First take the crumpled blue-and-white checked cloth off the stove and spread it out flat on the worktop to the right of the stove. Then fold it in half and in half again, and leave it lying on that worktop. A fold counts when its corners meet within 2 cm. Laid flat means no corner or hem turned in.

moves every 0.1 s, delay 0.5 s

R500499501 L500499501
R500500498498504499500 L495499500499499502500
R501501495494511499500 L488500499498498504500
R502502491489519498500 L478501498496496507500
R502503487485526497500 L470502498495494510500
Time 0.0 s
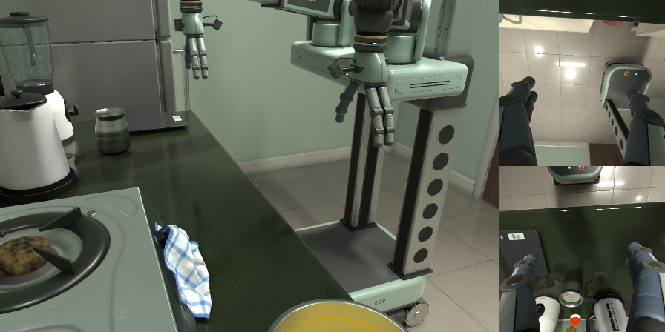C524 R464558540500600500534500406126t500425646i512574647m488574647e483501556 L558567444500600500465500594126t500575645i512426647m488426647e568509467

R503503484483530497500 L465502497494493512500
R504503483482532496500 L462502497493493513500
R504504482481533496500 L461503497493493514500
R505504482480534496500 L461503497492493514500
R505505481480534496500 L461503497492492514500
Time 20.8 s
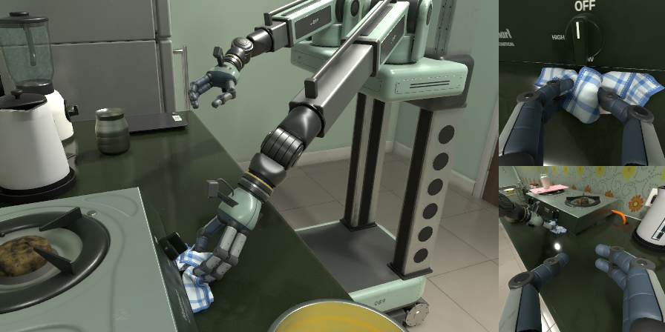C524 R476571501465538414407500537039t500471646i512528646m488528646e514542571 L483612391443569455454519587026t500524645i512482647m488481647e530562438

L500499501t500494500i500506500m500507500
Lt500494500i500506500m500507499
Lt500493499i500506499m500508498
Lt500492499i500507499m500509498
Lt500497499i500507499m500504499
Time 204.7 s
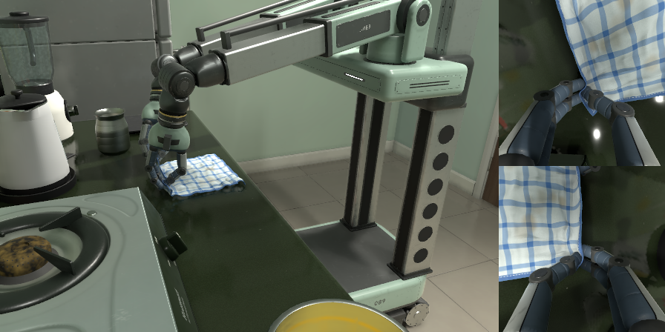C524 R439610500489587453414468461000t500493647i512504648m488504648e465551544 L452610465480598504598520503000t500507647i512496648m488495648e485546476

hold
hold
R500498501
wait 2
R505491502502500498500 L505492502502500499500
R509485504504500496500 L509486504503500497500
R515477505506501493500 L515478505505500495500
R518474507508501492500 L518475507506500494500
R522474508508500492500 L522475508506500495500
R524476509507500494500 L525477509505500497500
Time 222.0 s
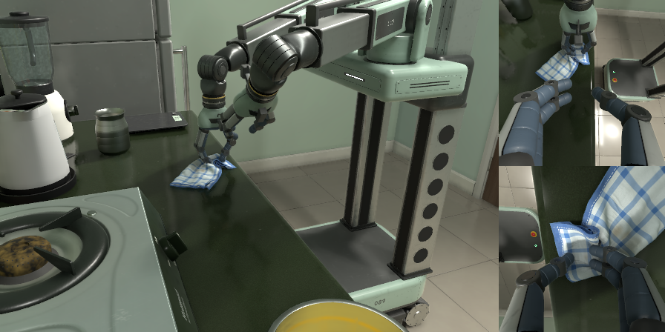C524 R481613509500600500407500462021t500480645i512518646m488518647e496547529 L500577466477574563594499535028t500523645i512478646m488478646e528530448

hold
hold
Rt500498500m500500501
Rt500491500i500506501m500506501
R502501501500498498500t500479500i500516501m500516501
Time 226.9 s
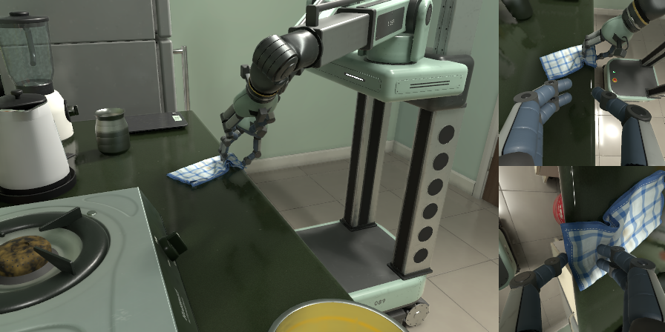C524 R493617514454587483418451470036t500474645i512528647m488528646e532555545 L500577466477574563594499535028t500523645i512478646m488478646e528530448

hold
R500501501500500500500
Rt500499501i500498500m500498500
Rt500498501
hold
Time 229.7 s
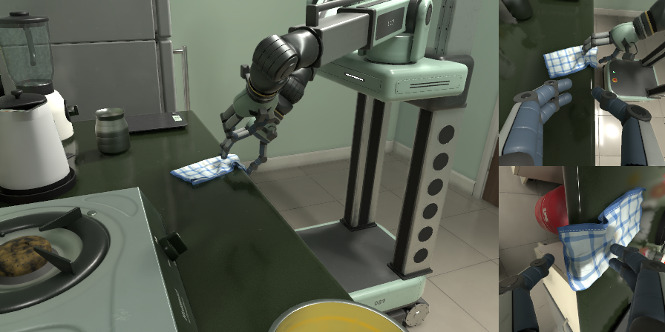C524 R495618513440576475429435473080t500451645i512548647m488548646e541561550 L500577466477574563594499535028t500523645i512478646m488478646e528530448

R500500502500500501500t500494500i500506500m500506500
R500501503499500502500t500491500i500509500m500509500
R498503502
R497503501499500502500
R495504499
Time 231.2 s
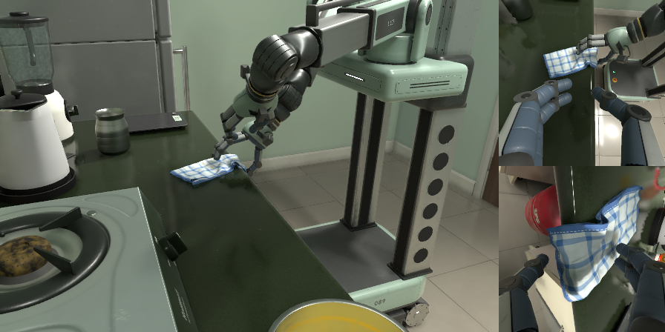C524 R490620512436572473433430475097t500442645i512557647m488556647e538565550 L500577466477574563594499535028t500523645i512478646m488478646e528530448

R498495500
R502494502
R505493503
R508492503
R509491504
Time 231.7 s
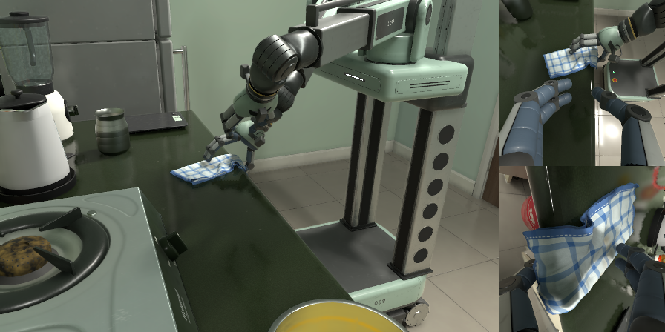C524 R485620510436572473433430475097t500442645i512557647m488557647e534565548 L500577466477574563594499535028t500523645i512478646m488478646e528530448

R509489504
R508488504
R508486503
R507485503
R505484502
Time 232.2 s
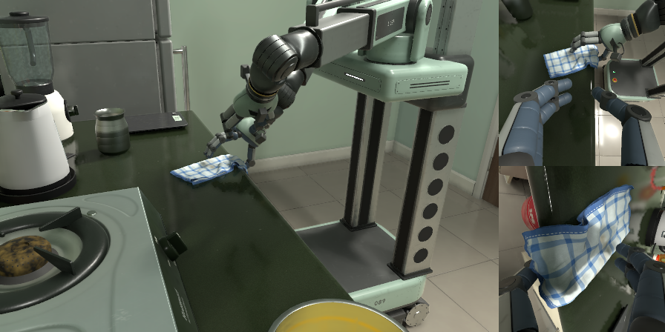C524 R487617511436572472433430475097t500442645i512557647m488557647e536563549 L500577466477574563594499535028t500523645i512478646m488478646e528530448

R503484502
R501484502
R500485501
R500489501
hold
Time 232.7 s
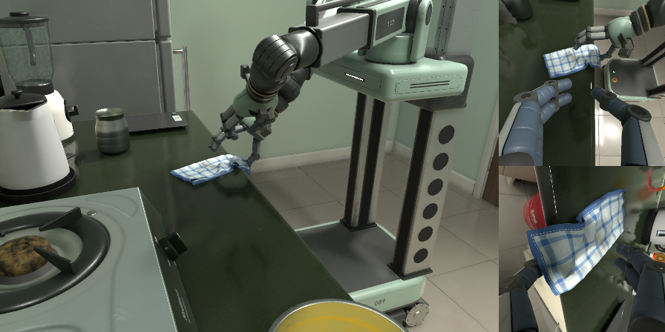C524 R490612512436572472433430475097t500442645i512557647m488557647e539559550 L500577466477574563594499535028t500523645i512478646m488478646e528530448

R500497501
hold
hold
hold
R501501501t500509500i500495500m500495500
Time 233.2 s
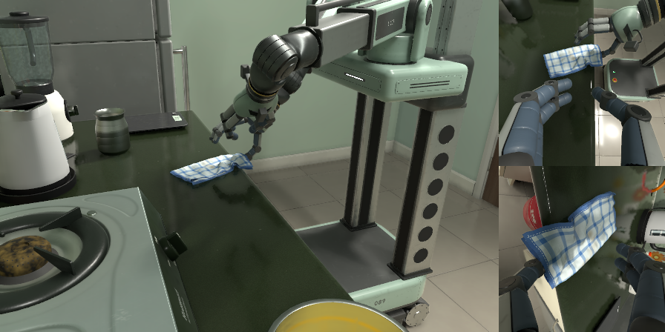C524 R490607512436572473433430475097t500442645i512557647m488557647e539555551 L500577466477574563594499535028t500523645i512478646m488478646e528530448

R503502501
R504502501t500507500i500495500m500495500
R503502501t500501500i500495500m500495500
R503501502i500495500m500495500
R503501502i500495500m500495500
R503501502t500502500i500495500m500495500
R503501501t500503500i500495500m500495500
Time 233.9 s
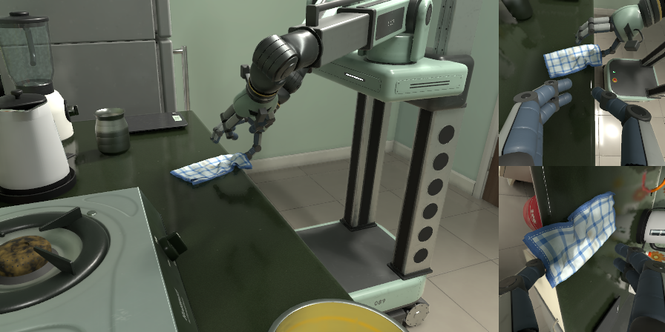C524 R491607512436572473433430475086t500449645i512553647m488553646e540555551 L500577466477574563594499535028t500523645i512478646m488478646e528530448

R502501501t500504500i500495500m500495500
R502501501t500504500i500495500m500495500
R502501502i500495500m500495500
R503501502t500503500i500495500m500495500
R503501502t500503500i500495500m500495500
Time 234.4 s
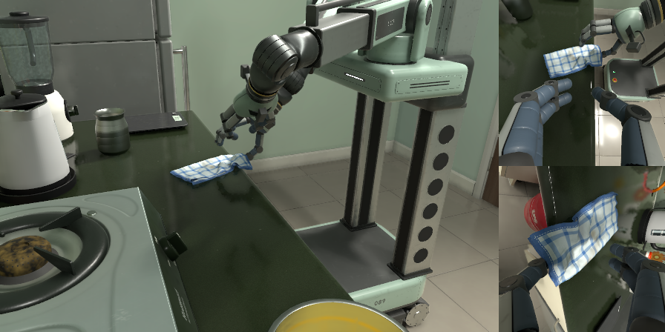C524 R492608513436572473433430475079t500450645i512546647m488546646e541556551 L500577466477574563594499535028t500523645i512478646m488478646e528530448

R503501502t500505500i500495500m500495500
R502501502t500505500i500495500m500495500
R502501502t500505500i500495500m500495500
R502501501t500505500i500495500m500495500
R503501501t500505500i500495500m500495500
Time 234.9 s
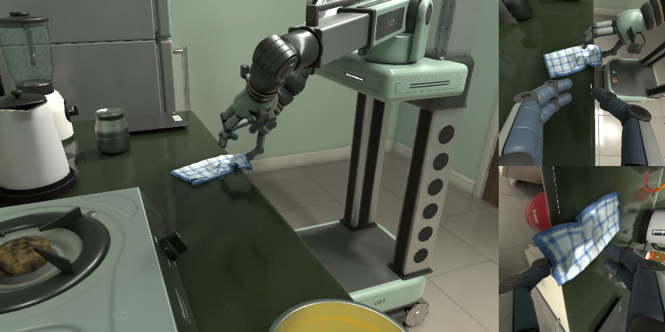C524 R493609513436572473433430475068t500455645i512539647m488539646e541556552 L500577466477574563594499535028t500523645i512478646m488478646e528530448

R503502501t500505500i500495500m500495500
R503502502t500505500i500495500m500495500
R502502502t500505500i500495500m500495500
R502501502t500505500i500495500m500495500
R502501502t500505500i500495500m500495500
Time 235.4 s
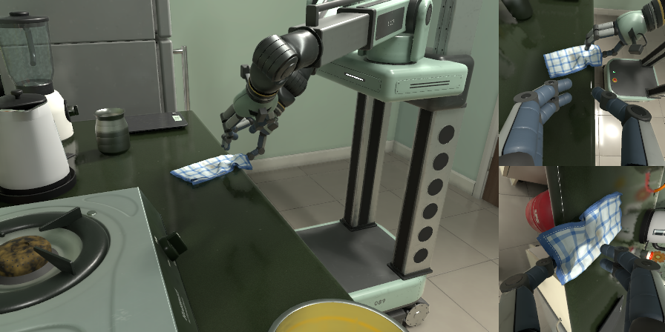C524 R494610514436572472433430475054t500462645i512533647m488533647e542557552 L500577466477574563594499535028t500523645i512478646m488478646e528530448

R503501502t500505500i500495500m500495500
R503502501t500505500i500495500m500495500
R503502501t500505500i500495500m500495500
Rt500505500i500495500m500495500
R502501502t500505500i500495500m500495500
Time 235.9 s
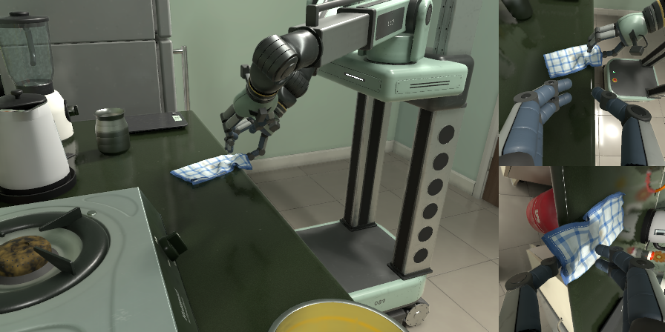C524 R495611514436572473433430475040t500469646i512526647m488526647e543557553 L500577466477574563594499535028t500523645i512478646m488478646e528530448

R502501502t500505500i500495500m500495500
R503501502t500505500i500495500m500495500
R503501501t500505500i500495500m500495500
R503501501t500505500i500495500m500495500
R502502502t500505500i500495500m500495500
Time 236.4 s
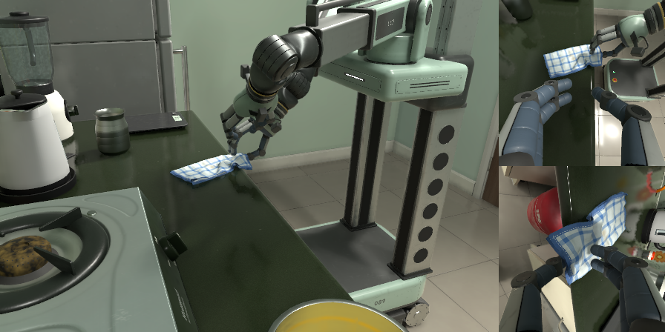C524 R496612514436572473433430475026t500476646i512519647m488519647e544558553 L500577466477574563594499535028t500523645i512478646m488478646e528530448

R502502502t500505500i500495500m500495500
R502502502t500505500i500495500m500495500
R502501501t500505500i500495500m500495500
Rt500505500i500495500m500495500
Rt500505500i500494500m500495500
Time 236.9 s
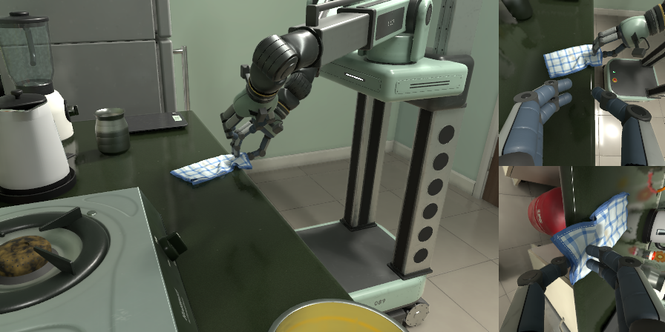C524 R498612515436572473433430475012t500483645i512512647m488512647e545559553 L500577466477574563594499535028t500523645i512478646m488478646e528530448

Rt500505500i500494500m500495500
Rt500506500m500495500
Rt500507499
Rt500507497i500494497m500494497
Rt500511494i500490495m500489495
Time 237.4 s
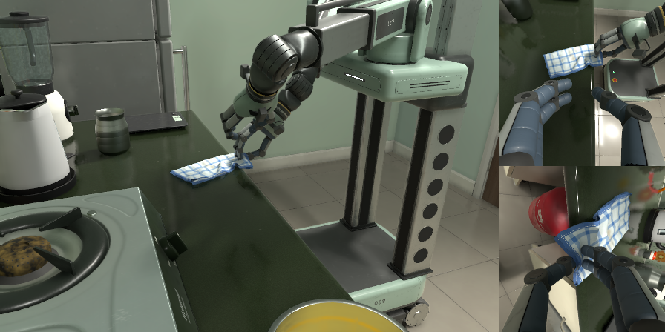C524 R498613515436572472433430475000t500490646i512505647m488505647e546559553 L500577466477574563594499535028t500523645i512478646m488478646e528530448

Rt500515493i500487494m500487494
Rt500515493
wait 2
R501494502502496497500
R501489504504492494500
R501482505506487491500
R500478504507485490500
R496476501508485488500
R493476497509486486500
R488475493511487485500
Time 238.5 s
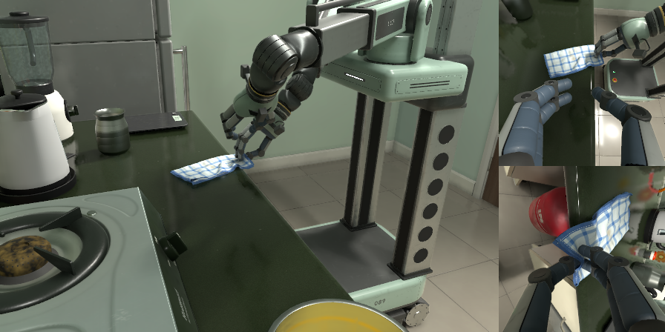C524 R499613515437573472432431473000t500491647i512503648m488504648e545557554 L500577466477574563594499535028t500523645i512478646m488478646e528530448

R485475489512488484500
R481476485513491484500
R479478483513493483500
R476481481514496482500
R475484480514498482500
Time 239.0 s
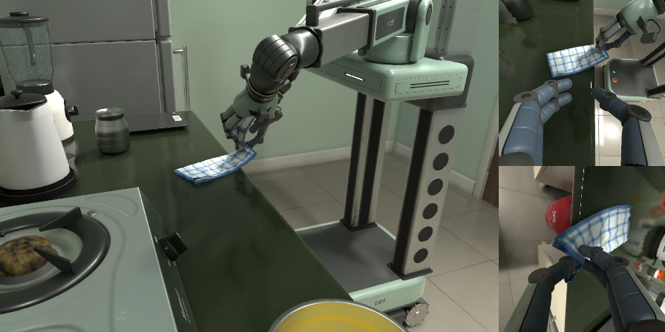C524 R498605516455584470429446454000t500491647i512503648m488504648e535545555 L500577466477574563594499535028t500523645i512478646m488478646e528530448

R474489479513499484500
R474495479512500485500
R474503480510500488500
R475509480508500490500
R478512482506500493500
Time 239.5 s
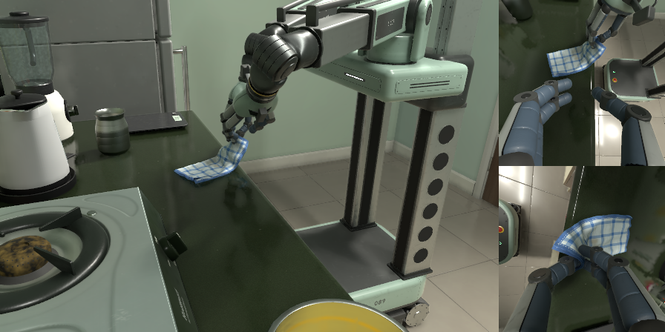C524 R491597510478596483426472439000t500491647i512503648m488504648e515534540 L500577466477574563594499535028t500523645i512478646m488478646e528530448

R481512485505500495500
R487509490503500497500
hold
hold
hold
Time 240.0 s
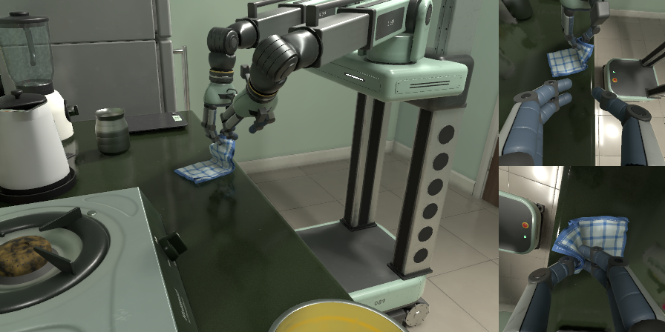C524 R481597502496600497423495437000t500491647i512503648m488504648e497534523 L500577466477574563594499535028t500523645i512478646m488478646e528530448

hold
hold
R495501496499502500500
R491502492497505501500
R487504489496507502500
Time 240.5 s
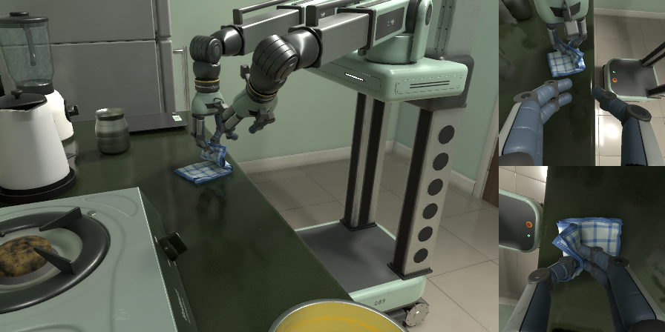C524 R477600499500600500423500437000t500491647i512503648m488504648e492536519 L500577466477574563594499535028t500523645i512478646m488478646e528530448

R486506488495508502500
R487509489495508503500
R488512490495507503500
R489514492494506504500
R491514494495504503500
R494511497496503502500
hold
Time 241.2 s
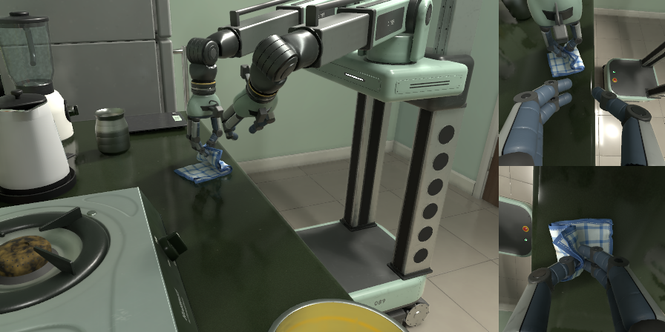C524 R473602495498600497418496442000t500491647i512503648m488504648e489538517 L500577466477574563594499535028t500523645i512478646m488478646e528530448

hold
hold
hold
Rt500512494i500491495m500491495
Rt500501497i500503498m500502498
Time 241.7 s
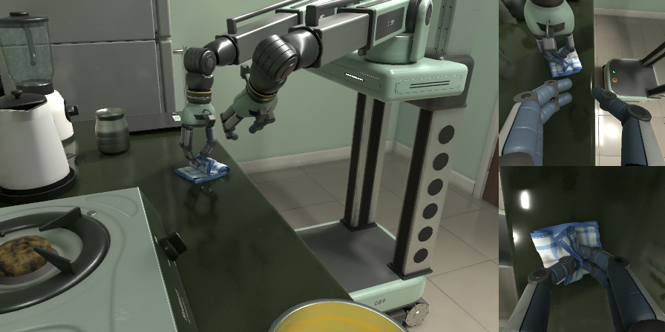C524 R470607492494599491415490448000t500491647i512503648m488504648e488543518 L500577466477574563594499535028t500523645i512478646m488478646e528530448

Rt500488499i500516499m500516499
Rt500483499i500520499m500520499
Rt500483500i500520500m500520500
Rt500491500i500511500m500511500
Rm500504500
Ri500501500
R500499500500500501500
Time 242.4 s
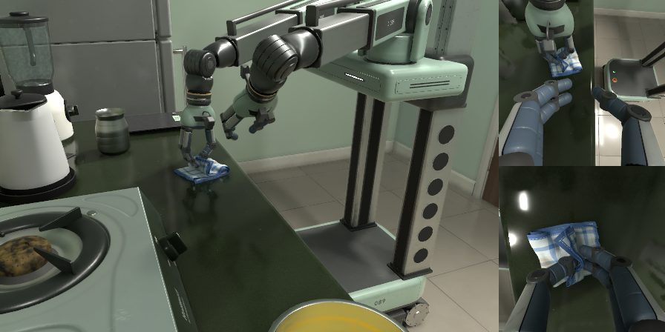C524 R469607492493599490415489449006t500487645i512510646m488510647e488543518 L500577466477574563594499535028t500523645i512478646m488478646e528530448

R500498500499500502500
R499498500498499503500
R499498500497498504500
R498498500496498505500
R498498500496498506500
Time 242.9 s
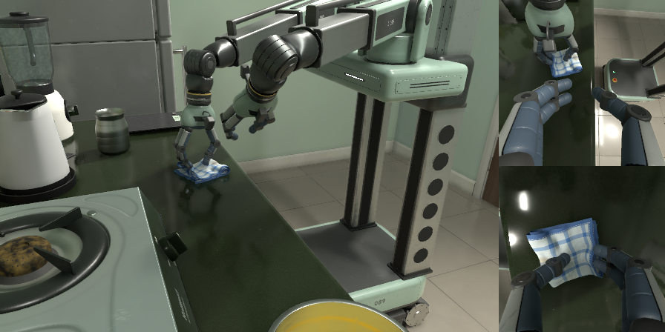C524 R469607492493599490415489449033t500474645i512524647m488524647e488543518 L500577466477574563594499535028t500523645i512478646m488478646e528530448

R498498499496498507500
R498498499496498507500
R498498499495498507500
R498498500495498506500
R498498500496498505500
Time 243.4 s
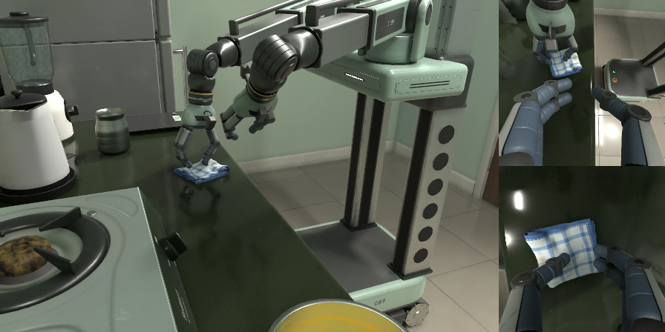C524 R469607491489599487416484448033t500474645i512524647m488524647e491543520 L500577466477574563594499535028t500523645i512478646m488478646e528530448

hold
R500499500499499502500
R500499501
hold
hold
